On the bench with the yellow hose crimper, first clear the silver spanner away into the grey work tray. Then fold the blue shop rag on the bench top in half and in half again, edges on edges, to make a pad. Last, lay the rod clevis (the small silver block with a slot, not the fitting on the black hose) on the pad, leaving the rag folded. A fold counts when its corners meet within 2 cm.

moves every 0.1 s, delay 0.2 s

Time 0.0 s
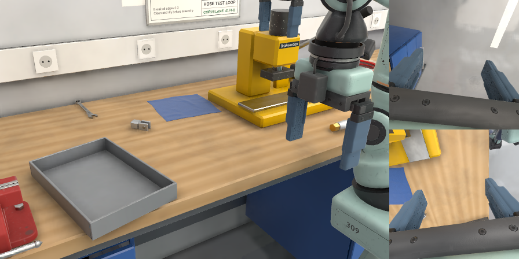C524 R552544496500600500553500415094e610508453 L547566376500600500553500415094e620516360

hold
R500497500e505498507 L500497500
R499490499e511491517 L499489499e499488498
R499480499e515484524 L498478499e498477496
R498473499500500501500e513479524 L497471499500500501500e498469494
R497472499e510479522 L497471499e498467493
R499475499e507481518 L499476499e499467492
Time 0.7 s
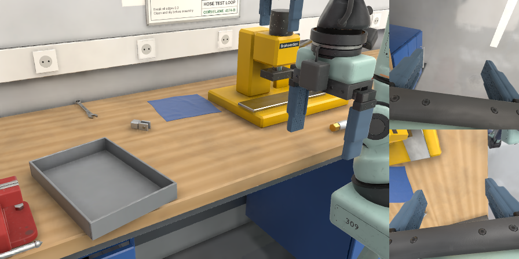C524 R552541496500600500553500415094e613505458 L547562376500600500553500415094e619512359

R501482501500500499500e506484515 L502483501e499469492
R503491502e505492513 L503493502500500499500e500480494
Re504499509
hold
L504499502
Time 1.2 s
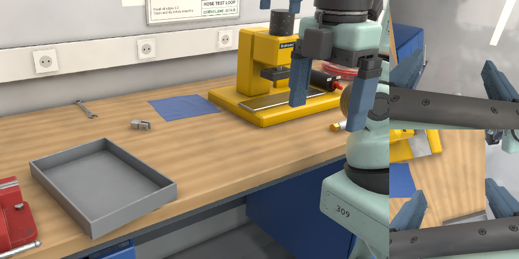C524 R552531496500600500553500415094e616497467 L546552376500600500553500415094e619498356

hold
hold
R489504500502497500460
R483509505505494500460
R474517510508489500472
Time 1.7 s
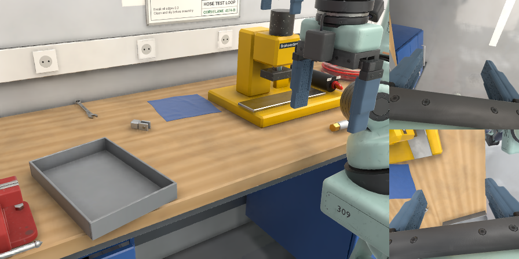C524 R552531496500600500553500415089e617498468 L547553376500600500553500415094e619499356

R465522513511486500500
R457525514512483500500
R454526515513482500500
R454526516513482500500
R455526516514482500500
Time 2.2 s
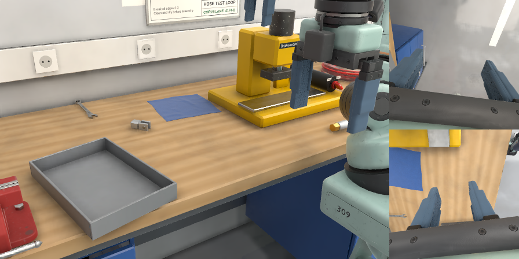C524 R537539501499599514569511428046e610497470 L547553376500600500553500415094e619499356

R454526516514482501500 L500500500
R454526515514482501500
R453526515513482501500
R453526515513482500500
R453526515513482501500
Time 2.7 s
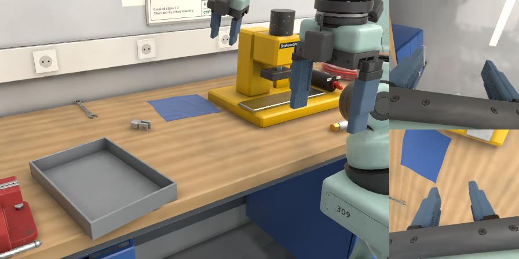C524 R516552508491594534586524454046e596496472 L547553376500600500553500415094e619499356

R453526515513482501500
R453525515514482501500
R453525515514482501500
R453525514514482501500
R453525514513482501500
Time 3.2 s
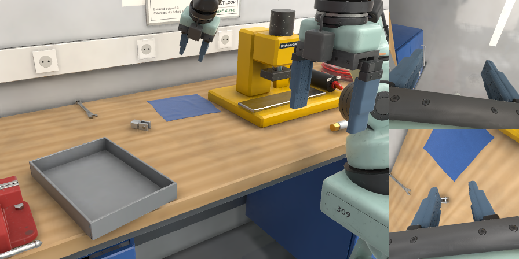C524 R495564514479585548594531486046e580498471 L547553376500600500553500415094e619499356

R453525514513482500500
R453525515513482500500
R452525514514482501500
R452525514514482501500
R452525514513482501500
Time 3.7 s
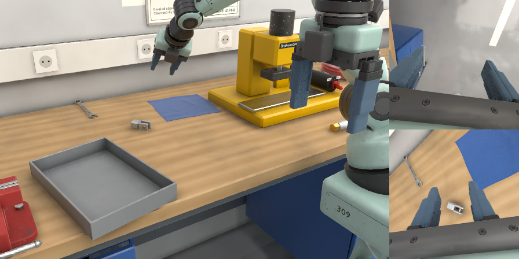C524 R473576520464574556593530520046e563503469 L547553376500600500553500415094e619499356

R453525514513482501500
R453524514513482501500
R453524513514482501500
R452524513514483501500
R452524513514482501500
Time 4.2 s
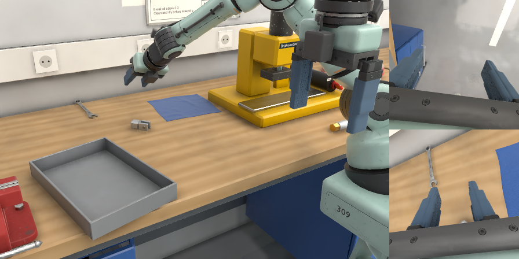C524 R453586525448563558584524549046e546514468 L547553376500600500553500415094e619499356

R451524513513482500500
R452525512513482500500
R453524511513483500500
R456522511512484501500
R464517510510486501500
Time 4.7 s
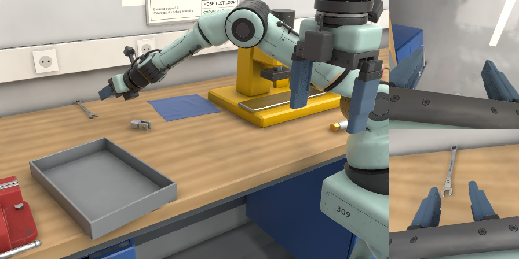C524 R429599530431550552564510576046e530533468 L547553376500600500553500415094e619499356

R474511509508490502500
R485504506
R493500503502498501500
R498499501
hold
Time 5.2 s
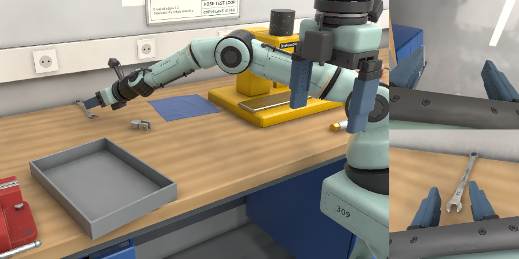C524 R416606533422543546551500586046e525552477 L547553376500600500553500415094e619499356

hold
hold
hold
R497506504500501500496
R493511507499502500500
R489517509499503500500
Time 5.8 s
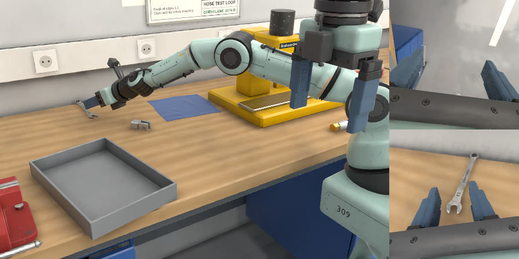C524 R416606533422543545550500587046e525552477 L547553376500600500553500415094e619499356

R487516507500502500500
R488516502
R492514500
R497510501500501500500
hold
